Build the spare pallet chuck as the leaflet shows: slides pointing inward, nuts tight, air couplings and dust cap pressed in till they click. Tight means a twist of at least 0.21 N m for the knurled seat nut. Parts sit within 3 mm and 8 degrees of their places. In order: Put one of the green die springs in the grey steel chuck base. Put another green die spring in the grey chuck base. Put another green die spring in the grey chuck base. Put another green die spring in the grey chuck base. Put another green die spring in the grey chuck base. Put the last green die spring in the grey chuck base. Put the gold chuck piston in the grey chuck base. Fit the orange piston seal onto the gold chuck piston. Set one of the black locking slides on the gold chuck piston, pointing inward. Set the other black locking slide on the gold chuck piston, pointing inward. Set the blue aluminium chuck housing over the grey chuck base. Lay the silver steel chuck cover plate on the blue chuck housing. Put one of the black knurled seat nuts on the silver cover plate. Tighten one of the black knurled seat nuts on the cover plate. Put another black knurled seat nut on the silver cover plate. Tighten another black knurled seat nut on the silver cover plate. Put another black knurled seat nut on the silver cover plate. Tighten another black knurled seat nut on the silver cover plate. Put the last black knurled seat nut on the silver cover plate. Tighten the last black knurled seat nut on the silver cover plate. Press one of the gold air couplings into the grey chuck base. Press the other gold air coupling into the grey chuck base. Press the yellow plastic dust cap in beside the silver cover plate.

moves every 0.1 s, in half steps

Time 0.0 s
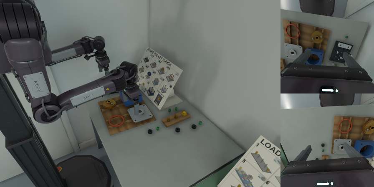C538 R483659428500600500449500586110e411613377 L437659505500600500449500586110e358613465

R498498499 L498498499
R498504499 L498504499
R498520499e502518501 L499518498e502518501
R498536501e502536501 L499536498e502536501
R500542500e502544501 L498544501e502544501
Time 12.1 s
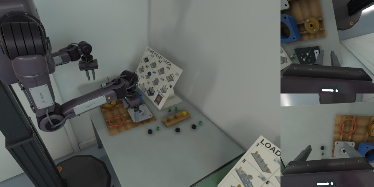C538 R483671428500600500449500586110e411624377 L414667504500600500401500488023e337620461

L450500418500532500500
L457500427500534500500
L462504438500534500500
L471514454498530501500
L481522468498524501500
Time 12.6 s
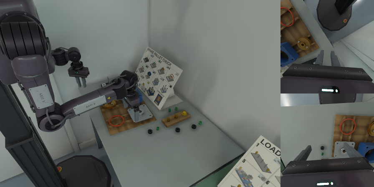C538 R483671429500600500449500586110e411624377 L404669487500600500402500519023e319611458

L491522482500516500500
L496514493500510500500
L498506499
L498502499
hold
hold
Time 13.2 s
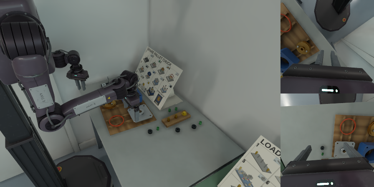C538 R483671429500600500449500586110e411624377 L403672486500600500403500525023e317610458

hold
B503500506
B509500518
B516499531
B522499542
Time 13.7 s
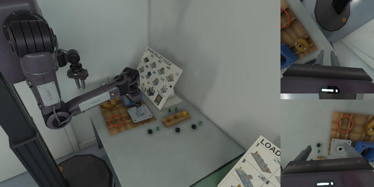C538 R486670438500600500443500582110e416624381 L402671490500600500402500518023e319610457

B527499552
B531500560
B535500567
B537500571
B538500574
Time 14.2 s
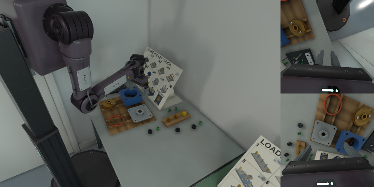C538 R493671476500600500425500566110e438624402 L399672505500600500400500493023e325610452

B538500574
B537500572
B535500568
B532500562
B528500554
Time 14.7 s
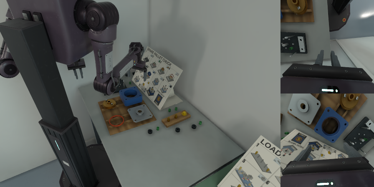C538 R489671513500600500411500546110e455624431 L391672519500600500405500469023e333610449

B523499544
B517499533
B510499521
B504500509
hold
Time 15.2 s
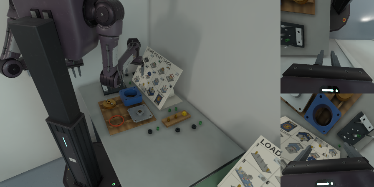C538 R484671529500600500406500535110e460624444 L386672524500600500409500459023e336609448

hold
hold
hold
hold
R500498500
